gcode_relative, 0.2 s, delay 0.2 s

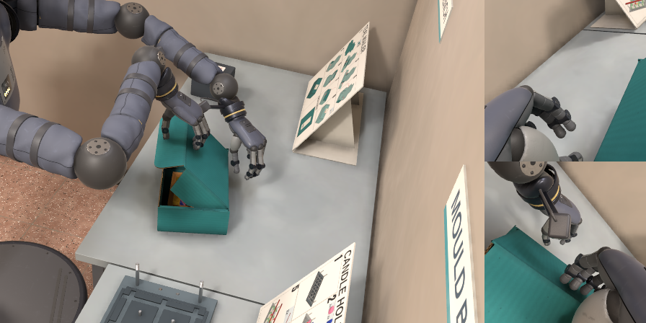R 528 -60 959, -12 0 -99, 99 -5 -12, 56, tips 15 11 124, 22 82 125, 4 83 125, -13 83 122, -27 85 109. L 693 -42 840, -4 -24 -97, -72 68 -14, 25, tips 16 -27 124, 24 -67 125, 6 -67 126, -10 -41 66, -21 -39 60. Base. Camera 467 -1247 1838, 14 77 -62, 99 -9 11

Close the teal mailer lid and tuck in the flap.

T1 G91 G1 X0.8 Y0.3 Z-5.2 A-0.3 B-8.2 C0.1 S54.4
T1 M100 (middle) 0.0 -1.1 0.1
T2 G91 G1 X-3.4 Y0.4 Z-0.7 A0.0 B0.0 C0.0 S24.7
